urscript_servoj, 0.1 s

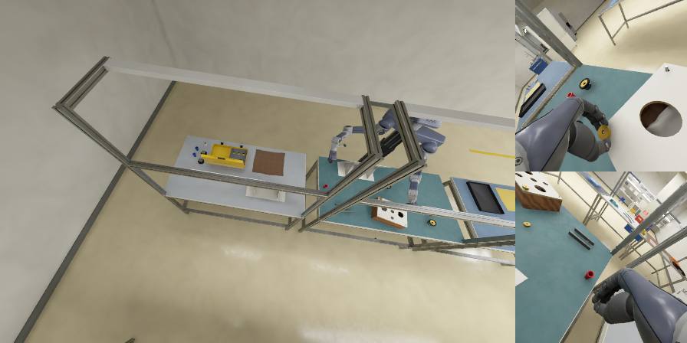R joints 57 72 -61 57 86 -78 -48, 590 -401 1062, 0 0 -100, 77 64 0, 0, tips 15 43 124, 24 50 125, 6 51 125, -10 41 60, -21 41 55. L joints 62 38 -60 86 -5 -106 87, 439 469 934, 0 0 -100, 11 -99 0, 19, tips 14 -28 124, 24 -62 125, 6 -62 125, -10 -40 60, -21 -39 54. Torso joints 673. Base. Camera 1861 -452 2566, -39 -26 -88, -65 76 6
servoj([0.9968, 1.2650, -1.0607, 0.9880, 1.4992, -1.3546, -0.8412]) # right
rq_move(255) # right
set_thumb([0.015, 0.043, 0.124]) # right
set_index([0.024, 0.050, 0.125]) # right
set_middle([0.006, 0.051, 0.125]) # right
set_ring([-0.010, 0.041, 0.060]) # right
set_little([-0.021, 0.041, 0.055]) # right
servoj([1.0813, 0.6602, -1.0508, 1.5051, -0.0883, -1.8503, 1.5247]) # left
rq_move(205) # left
set_thumb([0.014, -0.028, 0.124]) # left
set_index([0.024, -0.062, 0.125]) # left
set_middle([0.006, -0.062, 0.125]) # left
set_ring([-0.010, -0.040, 0.060]) # left
set_little([-0.021, -0.039, 0.054]) # left
set_torso([0.673])
set_base([0.000, 0.000, 0.0000])

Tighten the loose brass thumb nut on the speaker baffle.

servoj([0.9978, 1.2642, -1.0610, 0.9902, 1.4986, -1.3543, -0.8403]) # right
set_thumb([0.016, 0.046, 0.123]) # right
set_index([0.024, 0.049, 0.124]) # right
set_middle([0.006, 0.050, 0.124]) # right
servoj([1.1717, 0.6395, -1.1130, 1.5682, -0.0721, -1.7587, 1.3875]) # left
rq_move(245) # left
set_thumb([0.016, -0.042, 0.120]) # left
set_index([0.023, -0.056, 0.124]) # left
set_middle([0.006, -0.057, 0.123]) # left
set_ring([-0.010, -0.040, 0.059]) # left
set_little([-0.021, -0.039, 0.053]) # left
